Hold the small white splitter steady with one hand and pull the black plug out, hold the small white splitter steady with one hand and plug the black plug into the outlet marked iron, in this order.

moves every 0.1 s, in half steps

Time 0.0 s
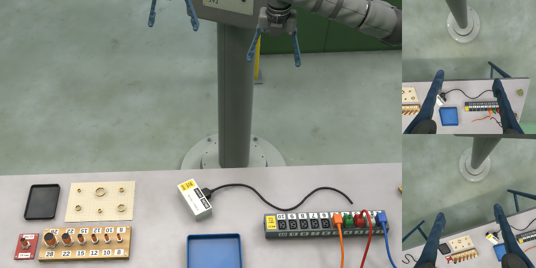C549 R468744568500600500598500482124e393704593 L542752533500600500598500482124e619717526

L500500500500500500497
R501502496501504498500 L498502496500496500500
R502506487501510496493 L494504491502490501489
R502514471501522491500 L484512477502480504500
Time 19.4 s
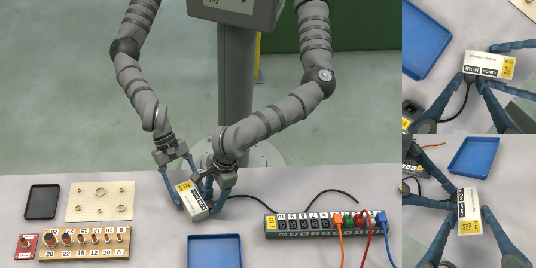C549 R479818461536576446413505450068e425774574 L495818455480597489455500589036e573756515

R475430527 L520434510
R465420539500500500519 L528422516500500500529
R459416545 L534416517
R456418545500500500522 L536418519503500499534
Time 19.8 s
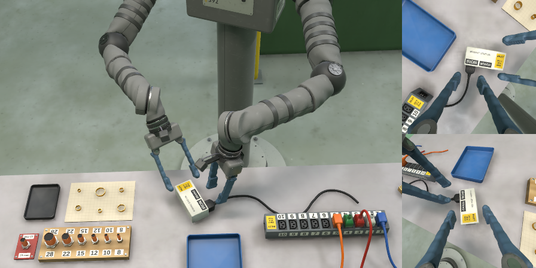C549 R475806466535576445413505451070e416770577 L498808457480597489454501589043e579750514

R463436538 L529432514e530472498
R473454527 L520452510
R486474515503498499500 L510476507
L503490502500500500500
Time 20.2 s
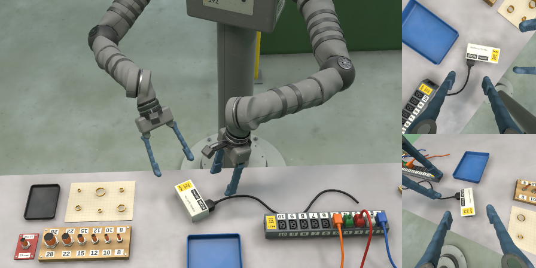C549 R469795473535576445413505451090e408766580 L503796459480597490454500589070e584746513

hold
hold
R500500500
hold
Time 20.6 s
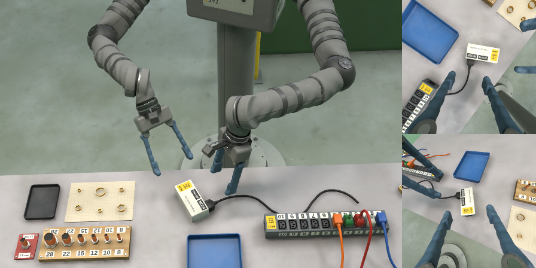C549 R469795473536576446413505450090e408765580 L503796459480597489454500589070e584746513

hold
hold
hold
hold
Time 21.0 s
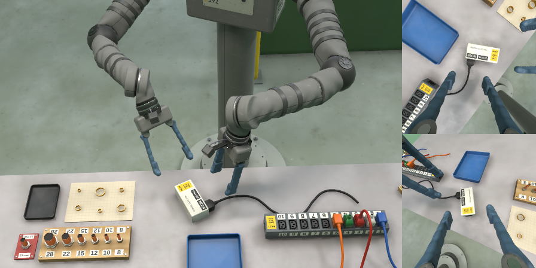C549 R469795473536576446413505450090e408765580 L503796459480597490454500589070e584746513

done
